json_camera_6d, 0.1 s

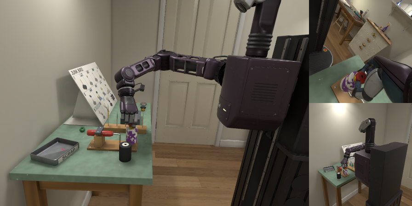R -89 90 706, -8 95 31, 36 31 -88, 13, tips 14 22 91, 14 56 92, 6 38 52, -8 35 47, -18 35 43. Base. Camera 400, 7 -95 -30
{"arm": {"position": [-0.089, 0.090, 0.706], "rotation": [0.931, -0.039, 0.363, 0.357, 0.313, -0.880], "gripper": 0.013, "thumb": [0.014, 0.022, 0.091], "index": [0.014, 0.056, 0.092], "middle": [0.006, 0.038, 0.052], "ring": [-0.008, 0.035, 0.047], "little": [-0.018, 0.035, 0.043]}, "base": [0.000, 0.000, 0.000]}

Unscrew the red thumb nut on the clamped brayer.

{"arm": {"position": [-0.090, 0.089, 0.707], "rotation": [0.765, -0.140, 0.628, 0.640, 0.278, -0.717], "gripper": 0.000, "thumb": [0.015, 0.030, 0.087], "index": [0.016, 0.044, 0.086], "middle": [0.006, 0.038, 0.053], "ring": [-0.009, 0.035, 0.047], "little": [-0.018, 0.035, 0.043]}, "base": [0.000, 0.000, 0.000]}
